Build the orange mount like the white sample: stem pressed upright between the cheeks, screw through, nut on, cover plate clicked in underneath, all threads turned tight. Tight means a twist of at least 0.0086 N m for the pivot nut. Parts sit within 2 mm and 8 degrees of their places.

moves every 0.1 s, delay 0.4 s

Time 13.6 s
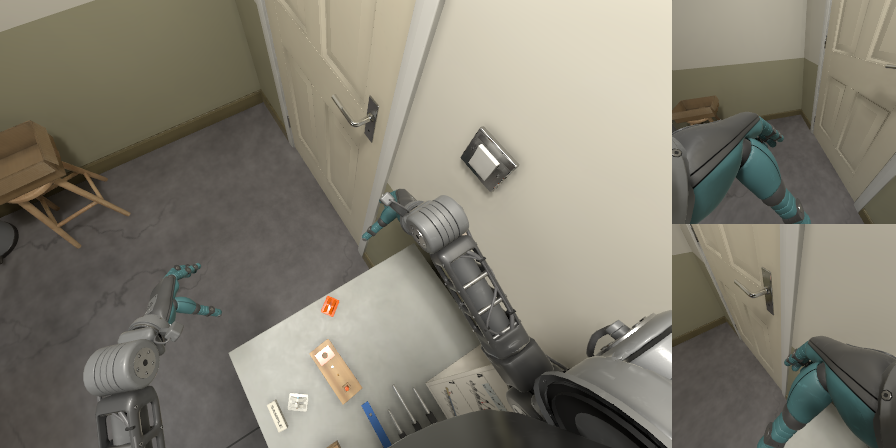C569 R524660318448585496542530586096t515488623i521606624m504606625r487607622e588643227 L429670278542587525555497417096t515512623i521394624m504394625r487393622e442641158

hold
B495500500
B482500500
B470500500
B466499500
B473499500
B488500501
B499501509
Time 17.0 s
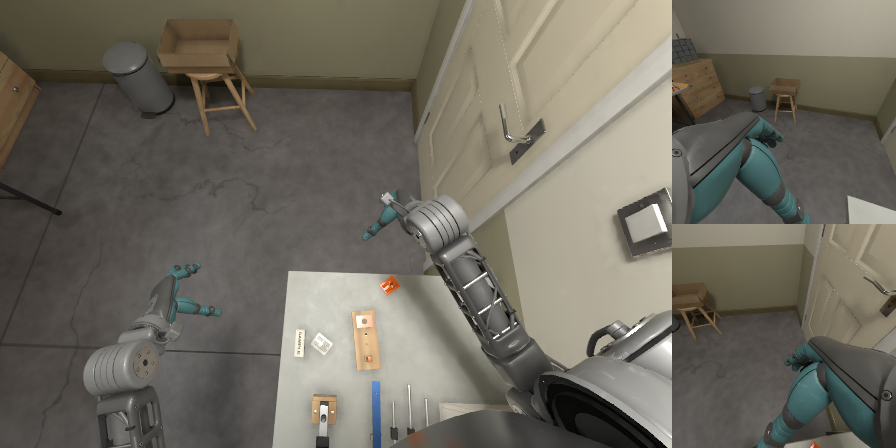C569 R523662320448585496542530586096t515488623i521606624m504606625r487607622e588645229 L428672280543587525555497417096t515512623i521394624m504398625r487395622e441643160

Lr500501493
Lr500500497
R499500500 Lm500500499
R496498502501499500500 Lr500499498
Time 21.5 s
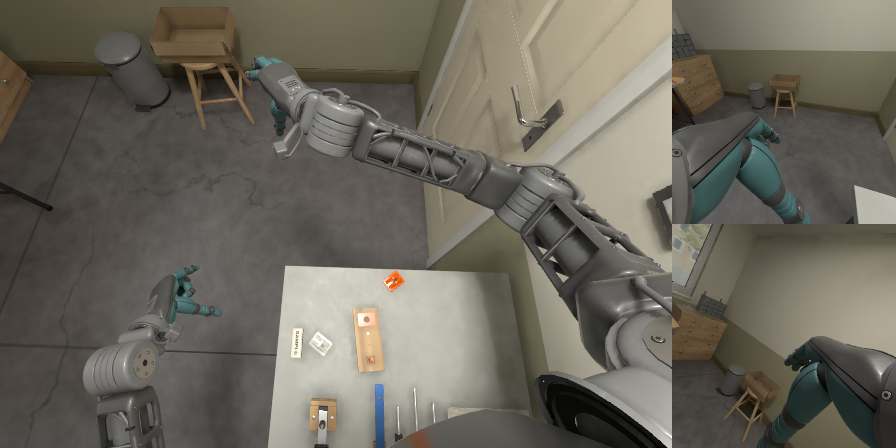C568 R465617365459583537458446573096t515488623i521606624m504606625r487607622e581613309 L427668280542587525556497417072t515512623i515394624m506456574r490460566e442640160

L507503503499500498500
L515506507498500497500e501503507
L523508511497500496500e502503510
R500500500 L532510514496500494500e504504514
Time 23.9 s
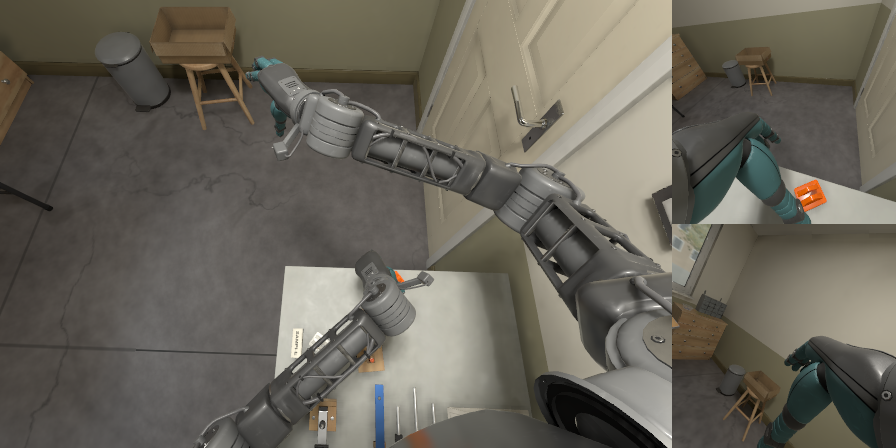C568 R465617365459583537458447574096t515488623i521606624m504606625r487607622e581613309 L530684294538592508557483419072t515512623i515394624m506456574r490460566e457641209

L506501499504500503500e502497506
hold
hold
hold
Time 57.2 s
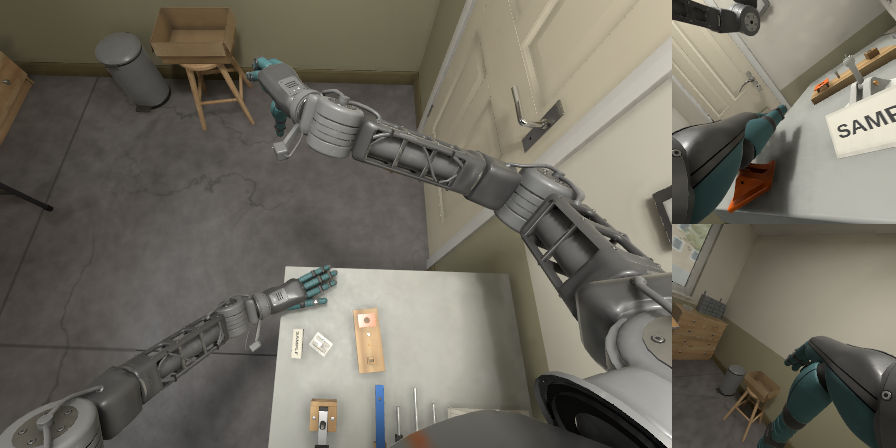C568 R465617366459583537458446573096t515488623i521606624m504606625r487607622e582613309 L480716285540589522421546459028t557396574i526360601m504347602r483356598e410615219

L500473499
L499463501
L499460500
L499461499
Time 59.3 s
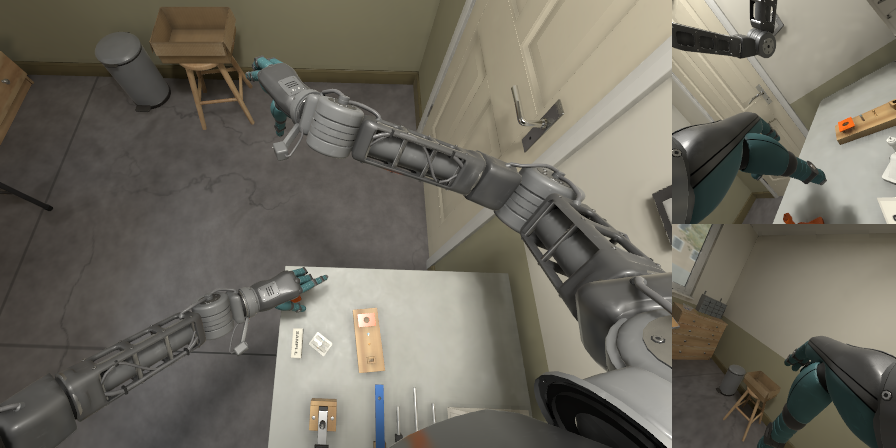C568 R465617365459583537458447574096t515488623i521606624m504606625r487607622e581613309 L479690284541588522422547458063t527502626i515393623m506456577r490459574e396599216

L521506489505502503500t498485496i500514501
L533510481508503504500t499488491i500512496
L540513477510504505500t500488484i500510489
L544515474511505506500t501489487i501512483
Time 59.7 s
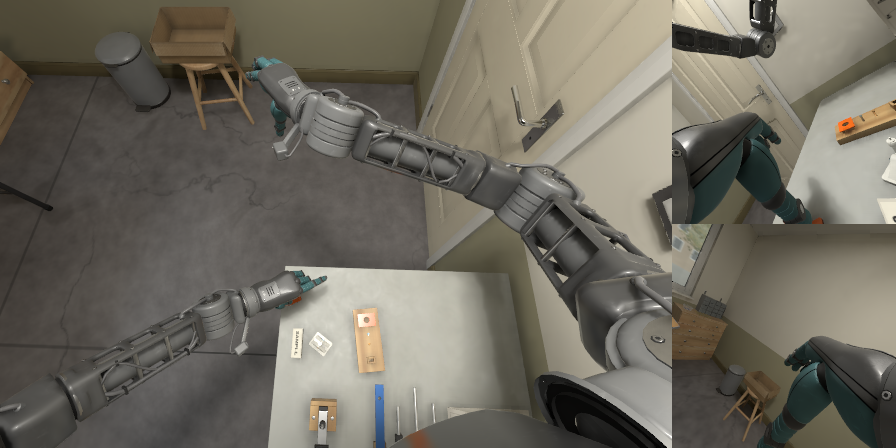C568 R465617365459583537458446574096t515488623i521606624m504606625r487607622e581613309 L480690284541588522422547459064t516506624i515398625m506457575r490460567e396599216

L545513475511505506500t501487492i501510487
L545512476512503506500t501490497i501510493
L545510476513502507500t501488499i501509499
L543505477514501508500i502512500
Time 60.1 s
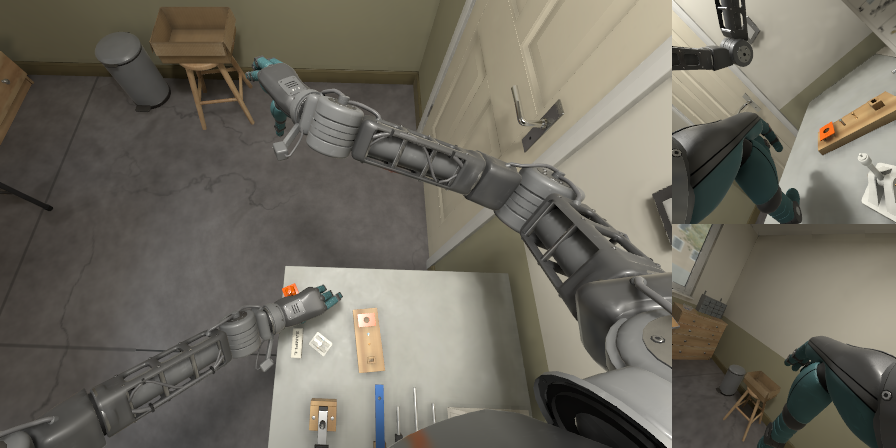C568 R465617365459583537458447574096t515488623i521606624m504606625r487607622e581613309 L494695276536588531417546468035t516487612i515417618m506457574r490460566e400608211

L540498482515499508500i501507500
L533494486515495508500i500505500
L525491489514493509500t500505499i500502499
L518490491513492510500t500503499i501505499m500500498r500500498
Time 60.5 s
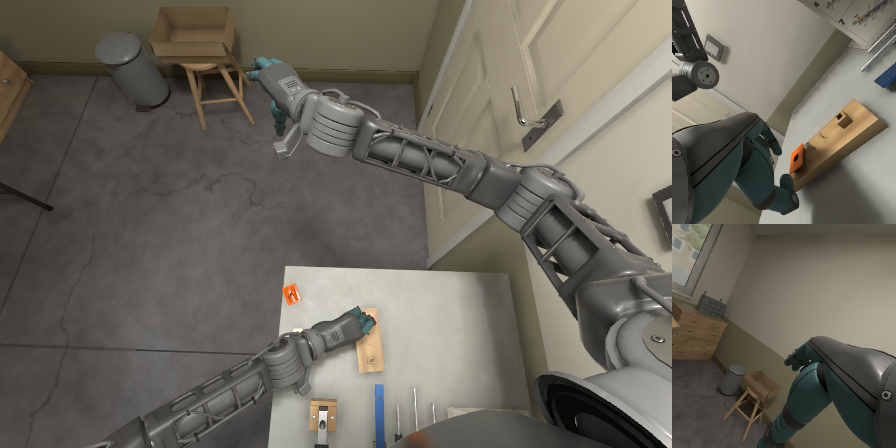C568 R465617365459583537458447574096t515488623i521606624m504606625r487607622e581613309 L513700266529585545411541481015t517473607i517430608m506457574r490460566e409623201

L511488494512491511500t500498500i500502500m500499500r500500499
L505488494510489512500t500497500m500500501
L500488494508489512500t500496500r500500501
L495489493507488512500t500499499i500502499m500500499r500499500
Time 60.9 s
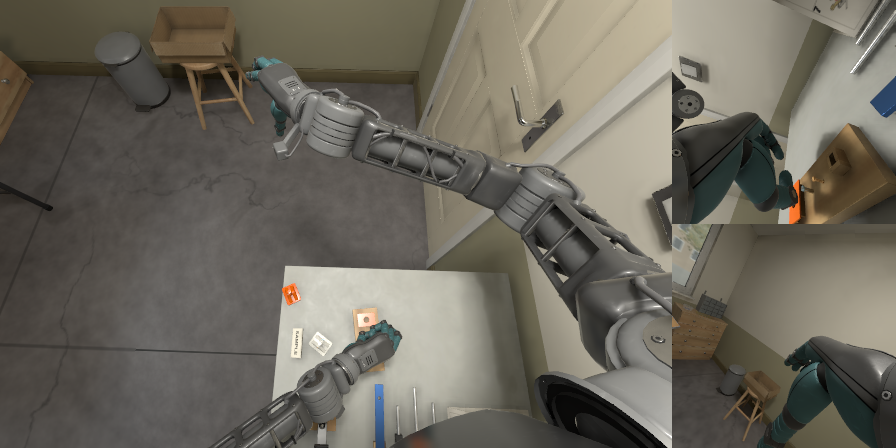C568 R465617365459583537458447574096t515488623i521606624m504606625r487607622e581613309 L526697261515576563407532482010t517472606i518437608m506457574r490460566e424636183

L490490494506488513500t500498500i500500499m500499500r500500501
L487492492504488513500t500499500i500502499r500500499
L485496493503489513500i500499501m500500501r500500501
L489507494502491510500
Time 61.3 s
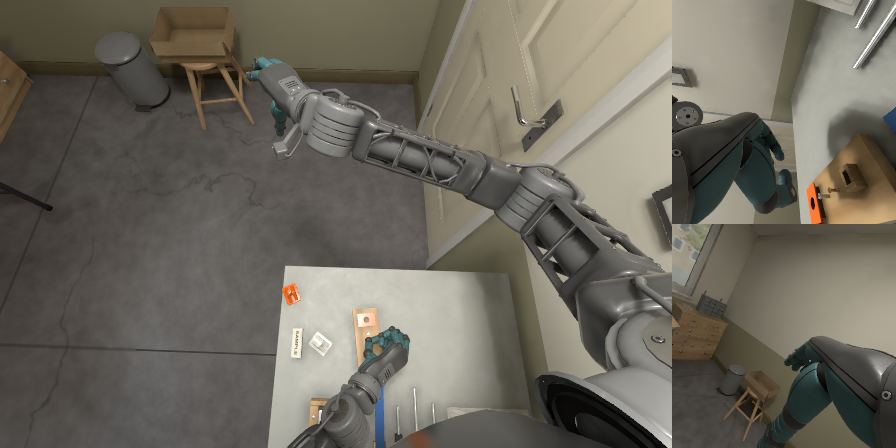C568 R465617365459583537458447574096t515488623i521606624m504606625r487607622e581613309 L527691259492568573406519472006t517469606i518438608m506457574r490460566e439640165

L494518496502494506500e517498489
L498520498e512500495
L499516499
L499509501r500500499
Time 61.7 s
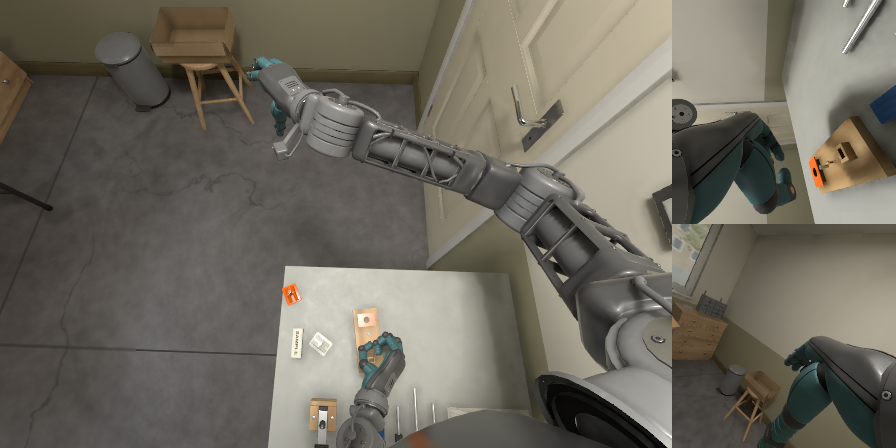C568 R465617365459583537458447574096t515488623i521606624m504606625r487607622e581613309 L520689256467559573410503457005t517468606i518439608m506456574r490460566e449639153

hold
hold
hold
L501513498501500502500
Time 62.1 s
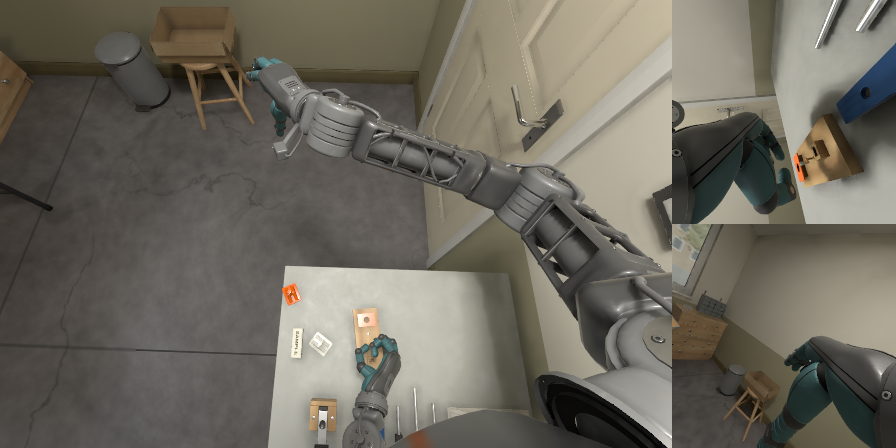C568 R465617365459583537458447574096t515488623i521606624m504606625r487607622e581613309 L519696255463557573411500454005t517467606i518438608m506456574r490460567e454638150

L502525497503500503500
L502520497
hold
hold
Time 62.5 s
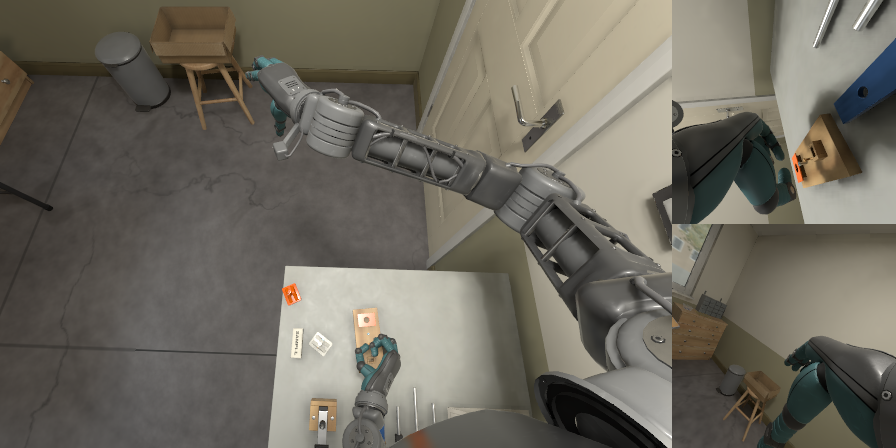C568 R465617365459583537458446574096t515488623i521606624m504606625r487607622e581613309 L519697255463557573411500454005t517467606i518438608m506456574r490460566e454639151

hold
hold
L500502500
L500504500500501499500
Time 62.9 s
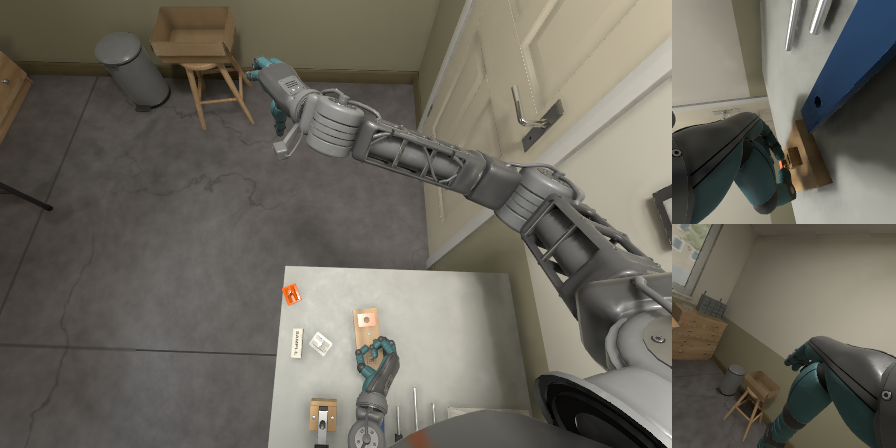C568 R465617365459583537458446574096t515488623i521606624m504606625r487607622e581613309 L520703254461554574411499454005t517468606i518438608m506456574r490460566e456639152

L501504501
L500503501
hold
L500501500
hold
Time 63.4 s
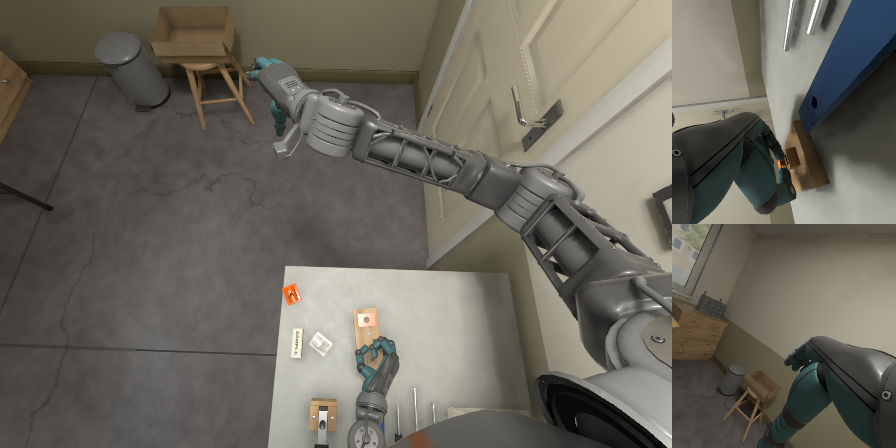C568 R465617365459583537458447574096t515488623i521606624m504606625r487607622e581613309 L520704254462555575411500455005t517468606i518438608m506456574r490460566e456639152

hold
Lt500496501i500505500
hold
Lt500496500i501506499
Li501506500
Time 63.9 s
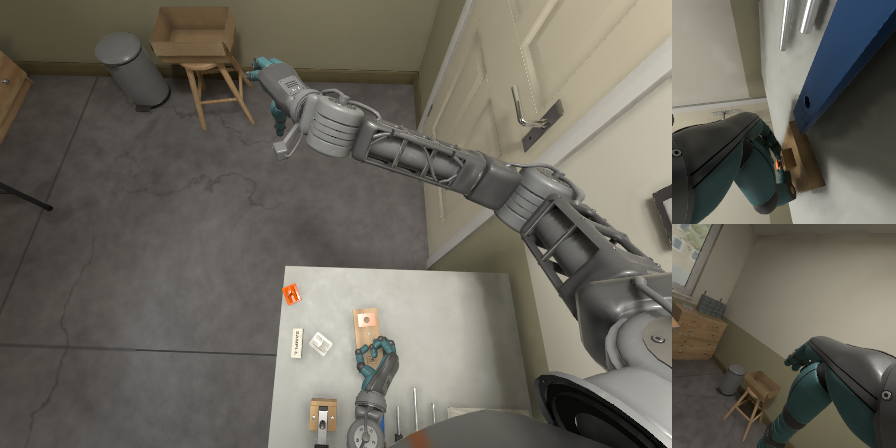C568 R465617365459583537458447574096t515488623i521606624m504606625r487607622e581613309 L520705254463555575411500455005t517468606i518438608m506456574r490460566e456640153

Li501505500
Lt500499500i500504500
Lt500498500
Lt500499500i500501499
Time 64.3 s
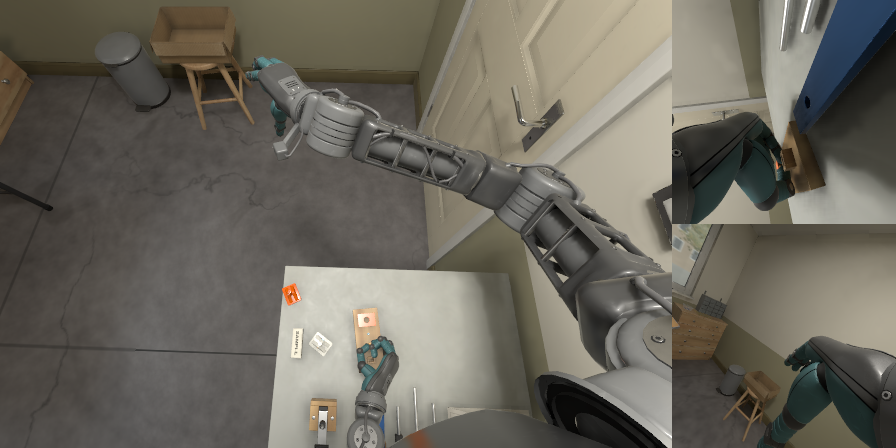C568 R465617365459583537458447574096t515488623i521606624m504606625r487607622e581613309 L520705254463555575411500455000t517463607i519444608m506457574r490460566e456640153

Lt500499499i500503498m500500499
Lt501498498i501504498m500500497r500500497
Lt500498499m500500497
Lm500500497r500500497
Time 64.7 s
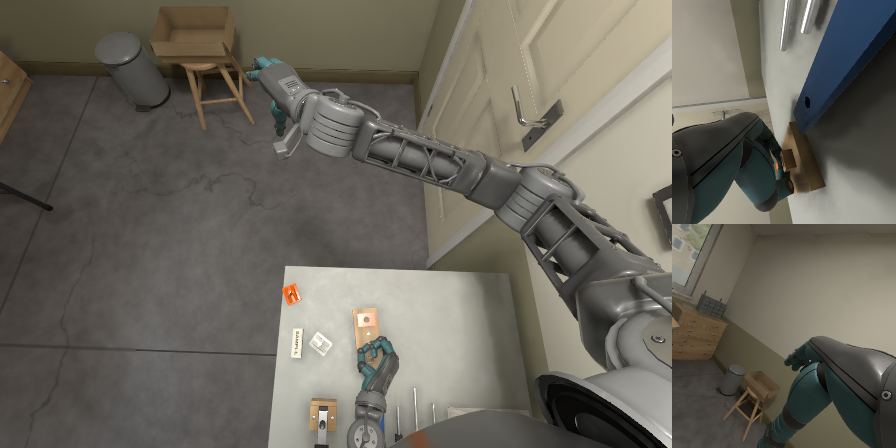C568 R465617365459583537458447574096t515488623i521606624m504606625r487607622e581613309 L520705254463555575411500455000t517462607i519448608m506457574r490460566e456640153

Li500502499m500500497r500499498
Lr500499498
Lm500500498
hold
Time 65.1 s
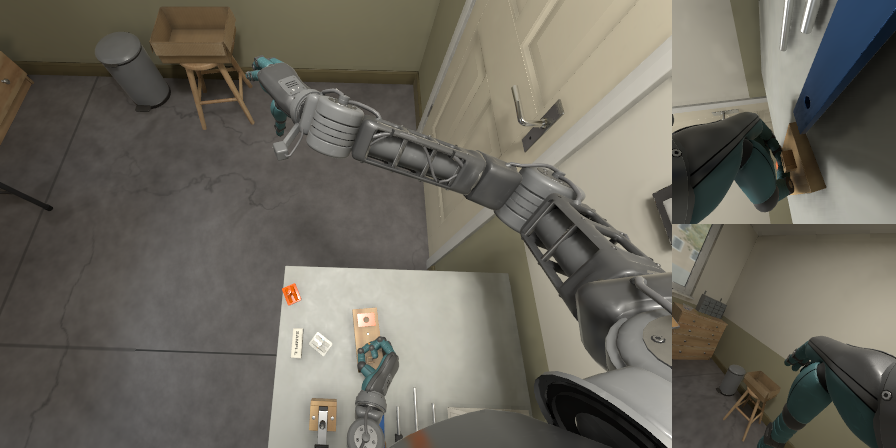C568 R465617365459583537458447574096t515488623i521606624m504606625r487607622e581613309 L520705254463555575411500455000t518462606i520449608m506457571r490460563e456640153

L500498500i501503498r500500499
L500497500t501497499
L500496500m500500499r500500499
L500495500
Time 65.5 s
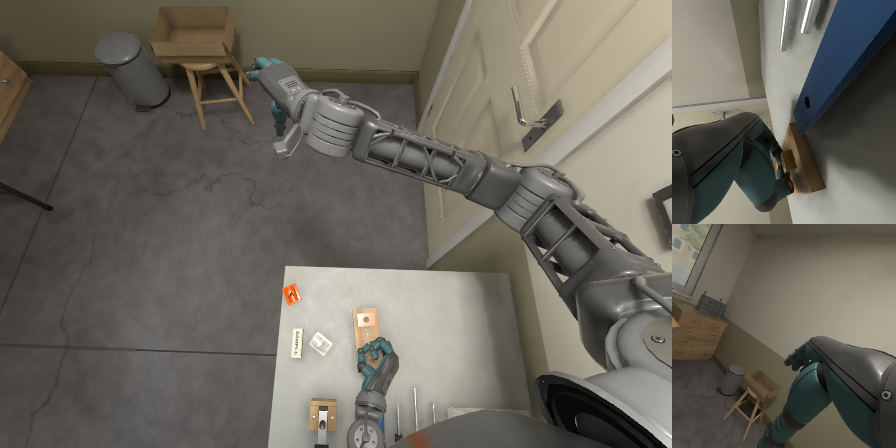C568 R465617365459583537458447574096t515488623i521606624m504606625r487607622e581613309 L520705254463555575411500455000t517462606i519449608m506456568r490459561e456640153

L500495499r500500499
L500495499m500499499
L500494500
L500493500
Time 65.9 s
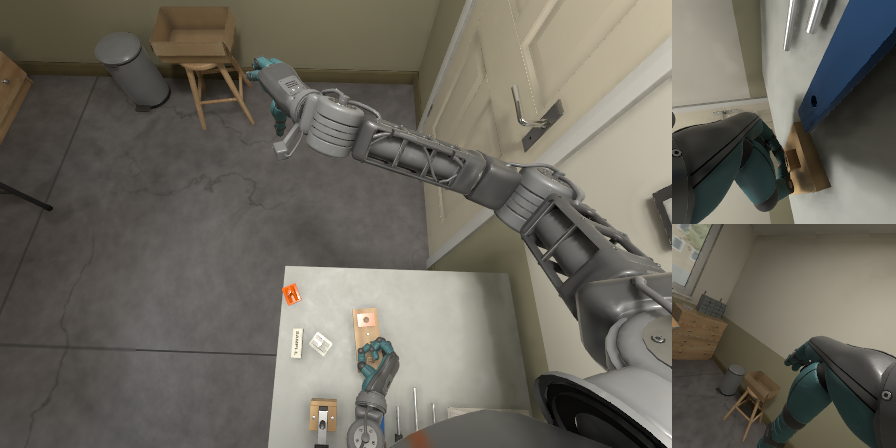C568 R465617365459583537458447574096t515488623i521606624m504606625r487607622e581613309 L520704254463555575411500455000t518462606i520449608m506456567r490459560e456639152

L500492500
L500492500
L500493500
L500495500
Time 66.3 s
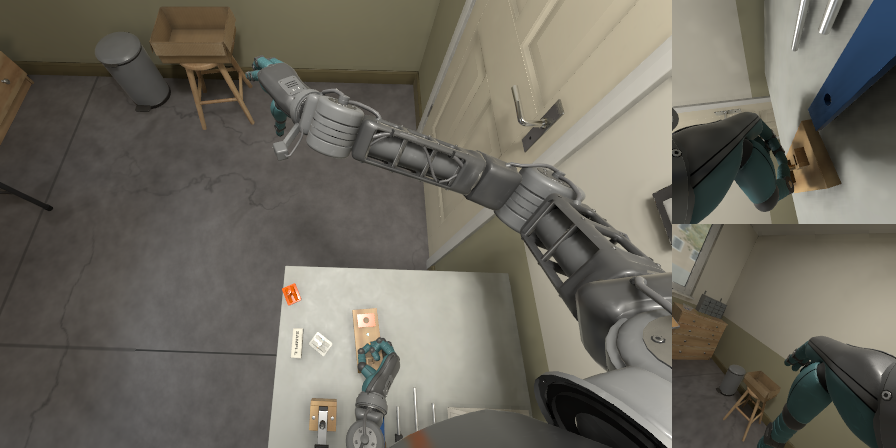C568 R465617365459583537458447574096t515488623i521606624m504606625r487607622e581613309 L520701254463555575411500455000t518462606i520449608m506456566r490459559e455639151

L500496500
hold
hold
hold
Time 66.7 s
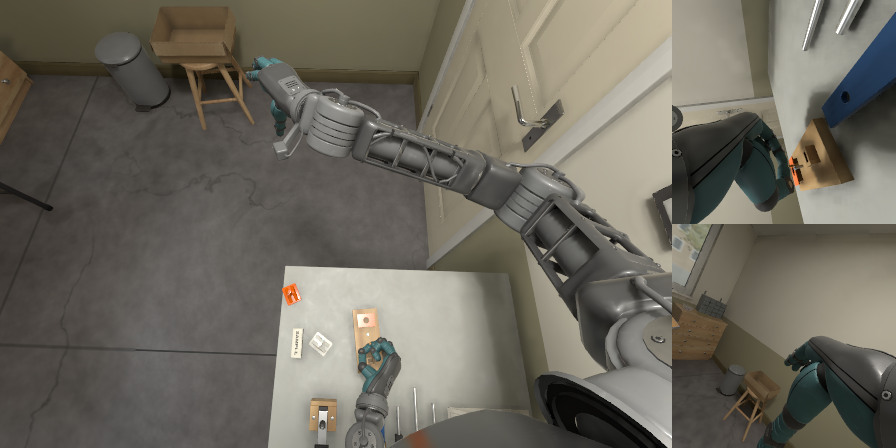C568 R465617365459583537458447574096t515488623i521606624m504606625r487607622e581613309 L520698254463555575411500455000t518462606i520449608m506455566r490459559e455638150

Rm500499500
Ri498500500m500485500r500492501
Ri496500500m500453485r500462496
Ri495500500m501446465r502438471
Rm502461454r502449450
Ri498500500m502484466r503475455
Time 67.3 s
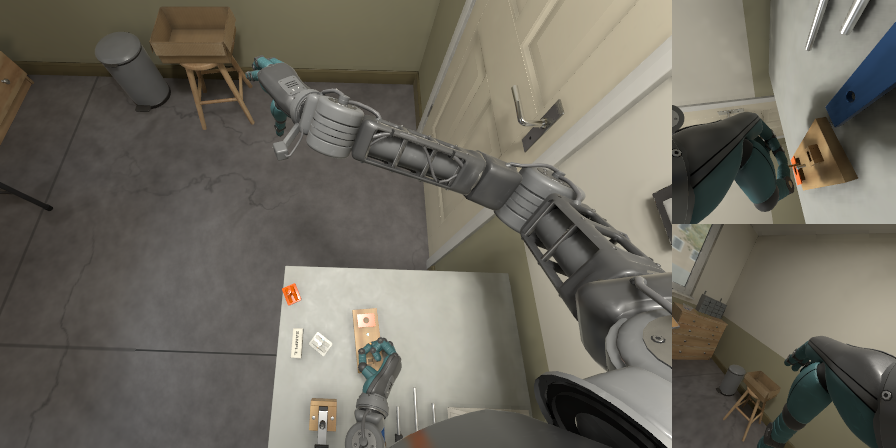C568 R465617365459583537458447574096t515488623i521606624m504605625r487606622e581613309 L520697254463555575411500455000t518462606i520449608m506455566r490459559e455638150

Rr501496475
hold
Rr500501496
Rt500511501i500489501m500500499 L500494500
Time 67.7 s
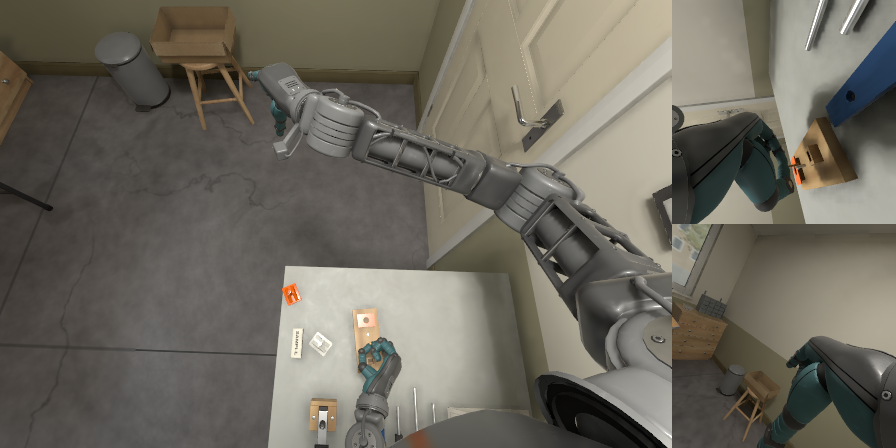C568 R465617365459583537458447574072t515488623i516604624m505546584r490541582e581613309 L520697254463555575411500455000t518462606i520449608m506455566r490459559e455638150

L500482500
Rt500514501i500486501 L496476501500498497500
Rt500512500i500487500 L488476504499495491500
Rt500513500i500487500 L482482508497493487500
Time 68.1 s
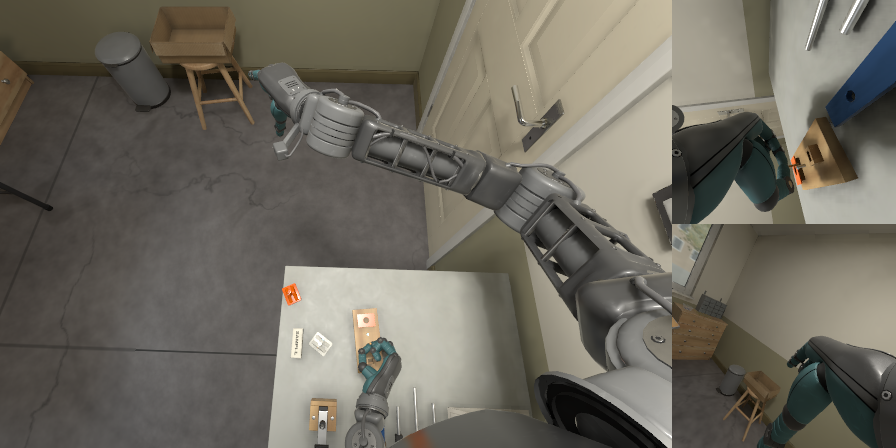C568 R465617365459583537458447574067t515491624i515602625m506544575r490540566e581613309 L520696254463555575411500455000t518462606i520449608m506455566r490459559e455638150

Rt500512500i500488500 L480489509497493485500
Rt500511500i500488500 L480495510497493484500
Rt500510500i500488500 L479497509497492484500
Rt500509500i500488500 L479497509498492484500
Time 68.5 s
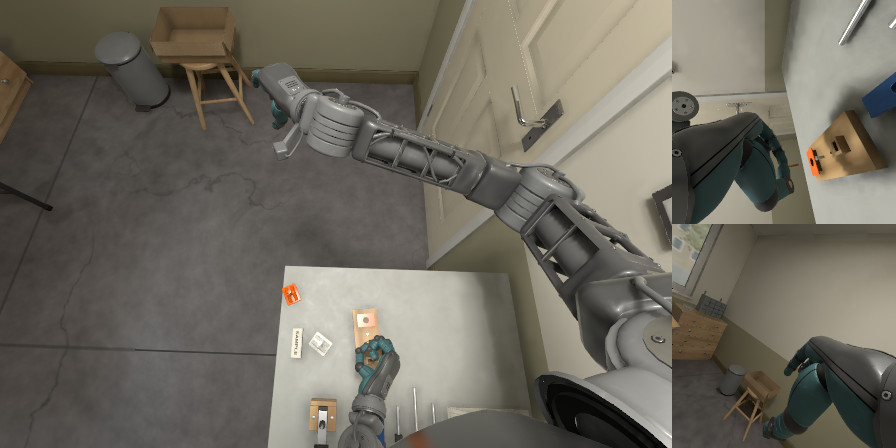C568 R465617365459583537458447574043t515506625i515585625m506544574r490540566e581613309 L517688255464559572413507451000t518462606i520449608m506455566r490459559e453637147

Rt500509500i500490500 L480497508497492484500
Rt500510500i500495500 L479497509497492484500
Rt500504499i500494499 L479496510498492484500
R500505497499500500500t501518494i503480493m500500498r500500498 L479498509497492484500
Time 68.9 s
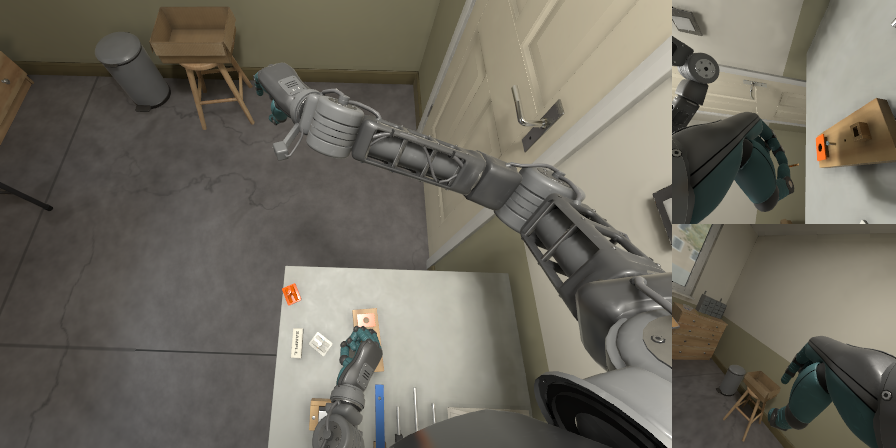C568 R465617365459583537458446573022t515520625i515570625m506544574r490540566e581613309 L508686259471570566423524441000t518462606i520449608m506455566r490459559e448636146

R499514490497499500500t500505499i500495499m499500500r500500499 L479498509497492484500
R498524482495499500500t501515496i502489496m500500498r500500498 L479498509497493484500
R497533475494499500500t500496502i499506502m500500501r500500501 L479499508497493484500
R497538470492498500500t499493503i498510503 L479500509497492485500
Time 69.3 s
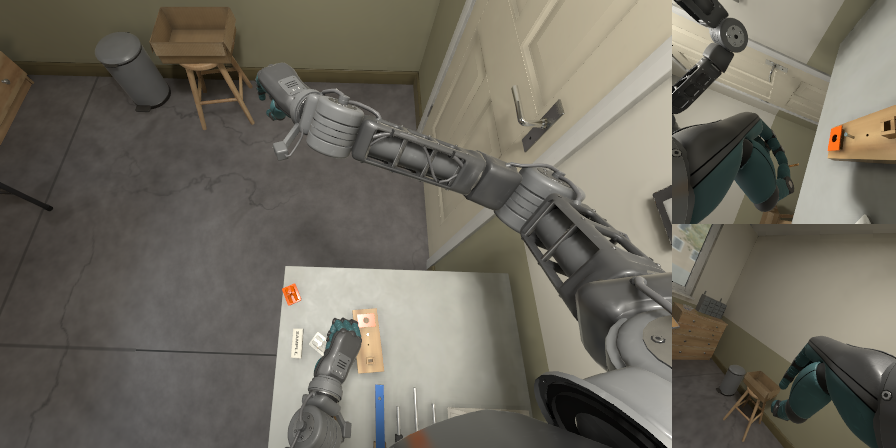C568 R465617365459583537458447574007t515530624i516560625m506544574r490540566e581613309 L500685262482578560439539431000t518462606i520449608m506455566r490459559e446634144

R497539468492498500500t499493502e504513486 L479501509497492485500
R499537468492499500500e505512486 L480501509497492484500
R499536467491499500500t500499500e504513485 L479501509497492484500
R500535465491499501500i500501500e505514484 L479502508497492484500
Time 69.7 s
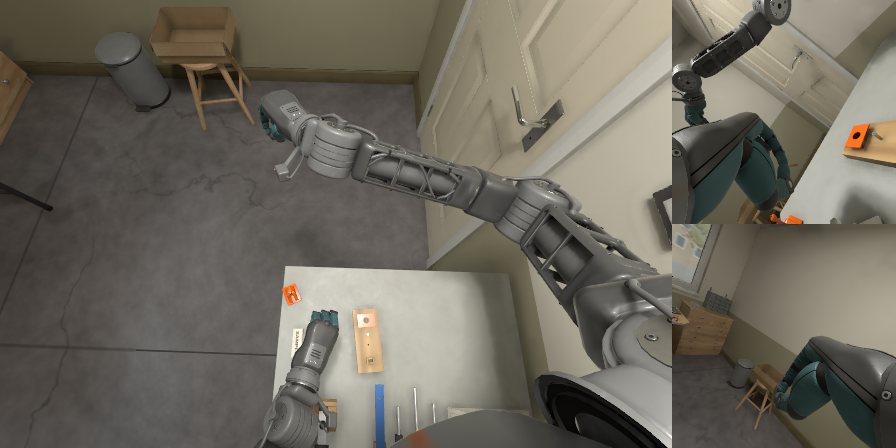C568 R464629357458586530457452577000t516537623i517554623m506544573r490540565e582617306 L491684266495583555457548423000t518462606i520449608m506455566r490459559e442633144

R500534464491499501500e505513483 L479502508497492484500
R501533463491499500500e505513482 L479502508497492484500
R502531462491500500500e505512482 L479501509497492485500
R503530461491500501500 L478501509497492485500
